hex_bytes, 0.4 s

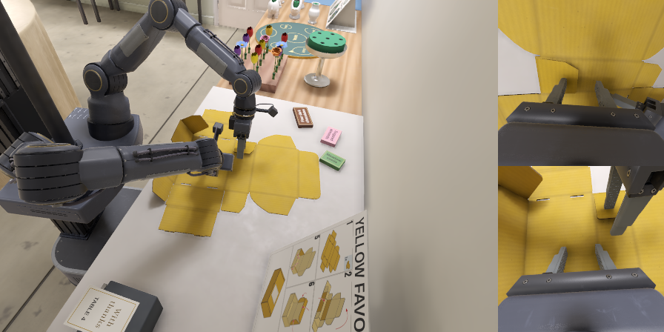R -60 667 628, 8 78 62, 99 0 -12, 54. L 12 656 684, -3 97 -23, -12 -24 -96, 55. Base. Camera 686, 4 73 68, 100 -6 0

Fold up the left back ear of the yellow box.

8268047CE8008008008068027D979386C80A8017FA800800800
